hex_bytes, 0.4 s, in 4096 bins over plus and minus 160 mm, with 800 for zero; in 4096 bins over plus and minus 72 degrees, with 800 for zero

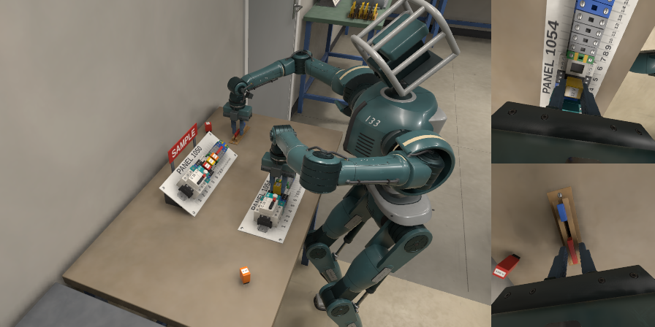R -28 881 1379, 1 100 1, 93 0 -37, 23. L 112 848 978, -1 100 -1, 93 0 -37, 27. Base. Camera 915, 0 61 79, 100 -1 0

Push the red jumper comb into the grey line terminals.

800800800800800800CB37FD80178D800800800DA5800800800
